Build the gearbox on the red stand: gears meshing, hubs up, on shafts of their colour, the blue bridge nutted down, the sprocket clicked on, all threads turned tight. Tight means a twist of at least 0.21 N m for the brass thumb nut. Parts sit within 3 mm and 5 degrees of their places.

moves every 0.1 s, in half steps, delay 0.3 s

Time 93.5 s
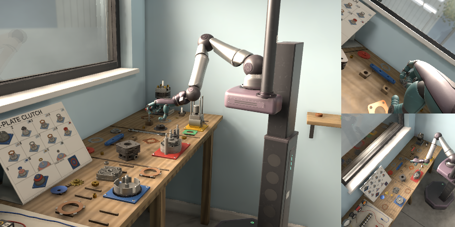C515 R476622681448585502418449525027t517518606i516576608m506544574r490540566l479539560e549536737

R388544583451546485500
R388542583447542480500e489538492
R388542583444536479500e484540486
R390542580445530481500e477542478
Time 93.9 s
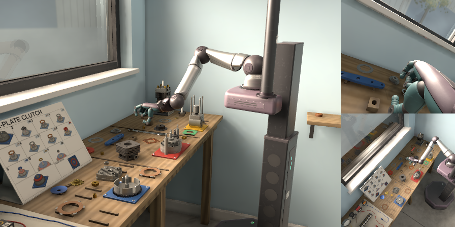C515 R458629693447585504430454555027t517518606i516576608m506544574r490540566l479539560e547546737

R404538570455524487500e471542470
R420536558467518492500e474544468
R444530540480510497500e476542472
R465524527488506499500e481530476
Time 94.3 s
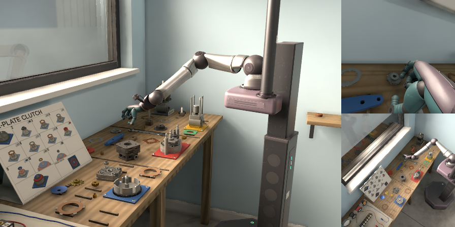C515 R438637708457589487443484580027t517518606i516576608m506544574r490540566l479539560e544553734

R481518515
R490514507498502501500
R496508502
hold
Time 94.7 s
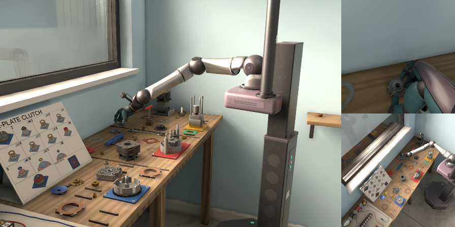C515 R426643716459588476449500586027t517518606i516576608m506544574r490540566l479539560e540560730

hold
hold
R499508507
R496516513
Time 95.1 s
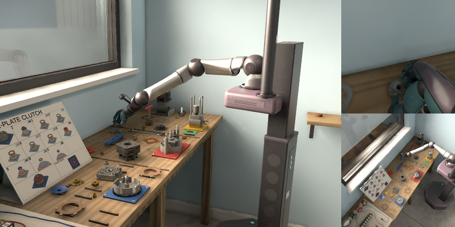C515 R425645716458588476450500587027t517518606i516576608m506544574r490540566l479539560e539562728

R495526516
R496530513
R498528510
R500524504
R503516501
